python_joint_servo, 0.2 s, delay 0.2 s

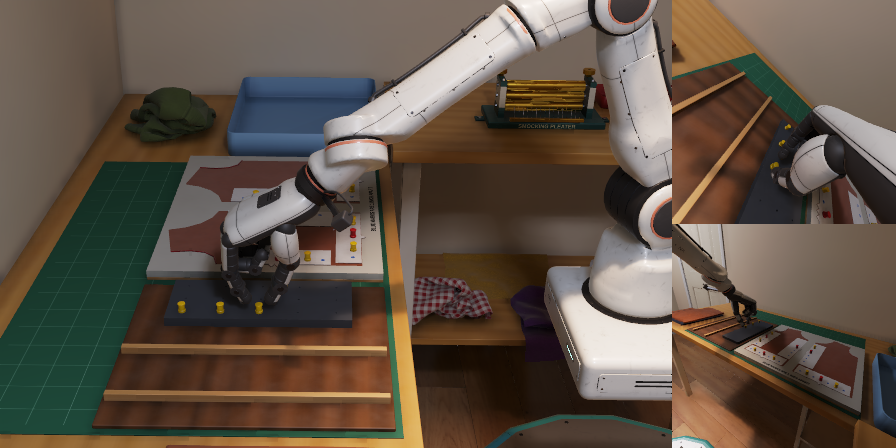R joints -14 14 109 -46 27 37, 680 107 57, 4 -13 -99, 100 0 4, 6, tips 21 47 177, 22 86 178, 9 62 105, -14 57 94, -30 56 84. Torso joints 347. Base. Camera 563 1293 785, 0 -89 -46, -100 0 1
arm.servo_j([-0.242, 0.249, 1.909, -0.802, 0.469, 0.639])
arm.gripper.move(0.006)
arm.move_thumb(0.021, 0.047, 0.177)
arm.move_index(0.022, 0.086, 0.178)
arm.move_middle(0.009, 0.062, 0.105)
arm.move_ring(-0.014, 0.057, 0.094)
arm.move_little(-0.030, 0.056, 0.084)
torso.move(0.347)
base.move(0.000, 0.000, 0.000)

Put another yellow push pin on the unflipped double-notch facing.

arm.servo_j([-0.242, 0.264, 1.919, -0.834, 0.448, 0.685])
arm.move_thumb(0.021, 0.046, 0.177)
arm.move_little(-0.029, 0.056, 0.085)
